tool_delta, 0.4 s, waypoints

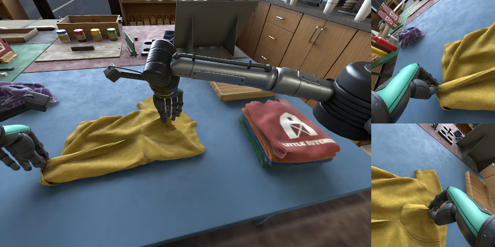R -57 336 356, 0 99 -14, 1 14 99, 0, tips 15 40 123, 21 53 125, 5 53 124, -12 48 122, -27 51 109. L -340 344 202, 9 99 -13, 59 -16 -79, 0, tips 15 -41 125, 23 -51 126, 3 -50 125, -13 -47 122, -28 -48 110. Base. Head -6 30. Camera 377, 2 71 70, 100 -3 0

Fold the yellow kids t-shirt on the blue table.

R502507505493499495500t500497501i500504500m499505501r500511500l499508500 L503491503507500500501t500499499i498497500m501496500r500492500l499490500 B500500500
